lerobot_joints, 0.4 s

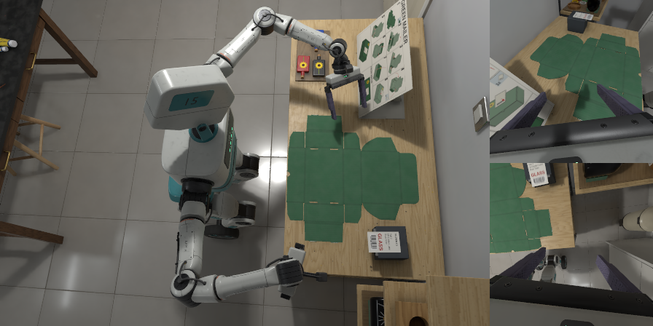R joints -13 116 32 92 -59 101 -150, 395 -432 286, 5 8 -100, -23 -97 -9, 128. L joints 97 55 -105 78 -45 55 -53, 589 223 113, 25 -66 -71, -87 -47 13, 128. Torso joints 295. Base. Camera 391 -502 1606, -13 30 -94, 99 8 -11
{"right_j1.pos": -13.2, "right_j2.pos": 116.3, "right_j3.pos": 31.9, "right_j4.pos": 92.0, "right_j5.pos": -59.2, "right_j6.pos": 100.6, "right_j7.pos": -149.6, "right_grip.pos": 100, "left_j1.pos": 96.7, "left_j2.pos": 55.5, "left_j3.pos": -104.8, "left_j4.pos": 78.3, "left_j5.pos": -45.0, "left_j6.pos": 54.8, "left_j7.pos": -52.5, "left_grip.pos": 100, "t1.pos": 295.5, "forward.pos": 0.0, "left.pos": 0.0, "turn_left.pos": 0.0}

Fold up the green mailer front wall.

{"right_j1.pos": 0.3, "right_j2.pos": 107.7, "right_j3.pos": 16.4, "right_j4.pos": 89.0, "right_j5.pos": -59.2, "right_j6.pos": 96.2, "right_j7.pos": -136.5, "right_grip.pos": 100, "left_j1.pos": 96.7, "left_j2.pos": 55.5, "left_j3.pos": -104.8, "left_j4.pos": 78.3, "left_j5.pos": -45.0, "left_j6.pos": 54.8, "left_j7.pos": -52.5, "left_grip.pos": 100, "t1.pos": 295.0, "forward.pos": 0.0, "left.pos": 0.1, "turn_left.pos": 0.0}
